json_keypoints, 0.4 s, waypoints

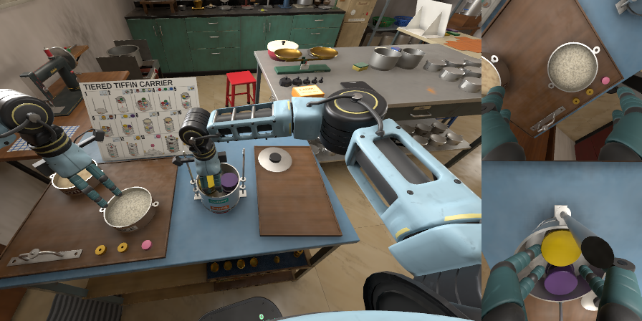R 488 -25 99, 5 -7 -100, 99 -15 6, 55, tips 18 -36 132, 19 36 131, -19 35 131, -19 -35 131. L 497 282 176, 0 0 -100, -74 -67 0, 112, tips 19 82 121, 19 -84 120, -19 -84 120, -19 84 120. Base. Head -15 48. Camera 130 -19 582, 64 -17 -75, -26 -97 0
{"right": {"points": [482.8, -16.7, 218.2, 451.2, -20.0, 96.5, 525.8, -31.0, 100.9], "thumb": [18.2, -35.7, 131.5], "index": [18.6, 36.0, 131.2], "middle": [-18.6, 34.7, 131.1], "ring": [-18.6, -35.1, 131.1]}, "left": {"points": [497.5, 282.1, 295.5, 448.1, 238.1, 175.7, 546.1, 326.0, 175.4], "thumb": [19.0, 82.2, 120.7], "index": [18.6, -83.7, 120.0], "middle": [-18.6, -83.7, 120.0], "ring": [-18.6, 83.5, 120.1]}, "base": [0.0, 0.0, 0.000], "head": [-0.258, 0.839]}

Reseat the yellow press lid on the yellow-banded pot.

{"right": {"points": [482.8, -16.9, 218.0, 459.2, -21.4, 96.7, 517.5, -30.1, 100.1], "thumb": [18.2, -29.2, 130.8], "index": [18.6, 26.5, 130.7], "middle": [-18.6, 25.0, 130.2], "ring": [-18.6, -25.5, 130.2]}, "left": {"points": [497.7, 281.8, 295.4, 448.3, 238.0, 175.6, 546.3, 325.9, 175.3], "thumb": [19.0, 84.2, 119.2], "index": [18.6, -84.3, 119.5], "middle": [-18.6, -84.2, 119.6], "ring": [-18.6, 84.0, 119.7]}, "base": [0.0, -0.1, 0.000]}
